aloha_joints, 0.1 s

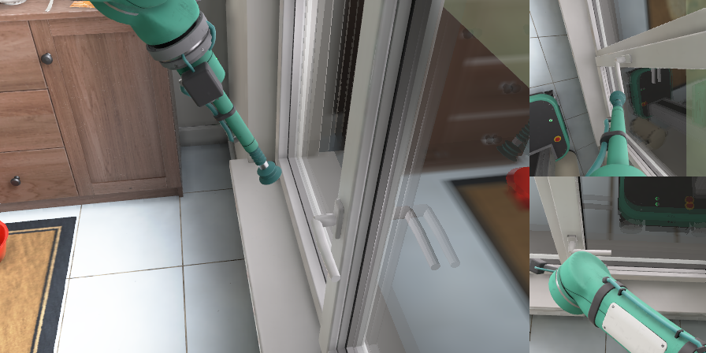R joints 42 -5 14 104 -42 59 -44, 371 -432 980, 0 -45 -89, 0 -89 45, 40. Torso joints 430. Camera -153 -339 1423, 76 -12 -64, -15 -99 1
[0.731, -0.092, 0.243, 1.824, -0.738, 1.037, -0.767, 1.00, 0.430]

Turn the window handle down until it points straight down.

[0.677, -0.167, 0.345, 1.926, -0.988, 0.875, -0.414, 1.00, 0.430]
